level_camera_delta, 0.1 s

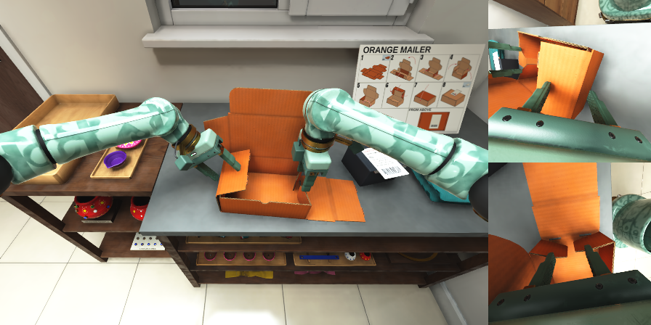R 158 447 350, 0 100 -1, 0 -1 -100, 56. L -51 444 368, 61 79 -5, -79 61 7, 70. Base. Head 2 48. Camera 1290, 0 74 67, 100 0 0

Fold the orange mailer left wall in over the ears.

R502510502501500499502 L510499500501500511501 B500500500
